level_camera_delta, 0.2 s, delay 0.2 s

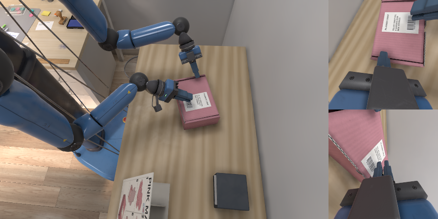R 66 733 424, 89 45 -8, 45 -89 7, 8. L 113 754 558, 33 72 -60, -94 28 -19, 0. Base. Camera 1591, -5 89 45, 100 5 0

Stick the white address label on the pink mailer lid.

R578515512509477525492 L500514501501500502501 B500500500
